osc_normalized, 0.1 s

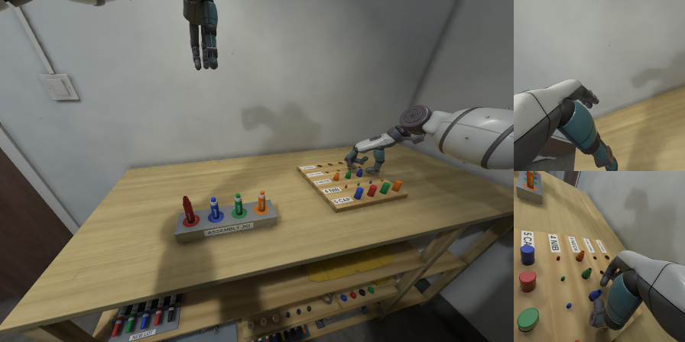R 648 -704 885, -1 0 -100, 82 58 -1, 18, tips 24 31 133, 26 84 135, 9 54 93. L 819 -144 1276, 0 0 -100, -100 0 0, 119, tips 22 14 152, 30 -130 154, 6 -130 154. Base. Camera 257 -37 1262, 78 -35 -52, -41 -91 0

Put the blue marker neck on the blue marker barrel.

[-0.004, 0.003, -0.037, 0.000, 0.000, 0.000, 0.77, 0.000, 0.006, 0.000, 0.004, -0.009, 0.000, 0.000, 0.000, 0.000, 0.000, 0.000, 0.000, 0.000, 0.000, 0.000, -1.00, 0.000, 0.000, 0.000, 0.000, 0.000, 0.000, 0.000, 0.000, 0.000, 0.000, 0.000, 0.000]
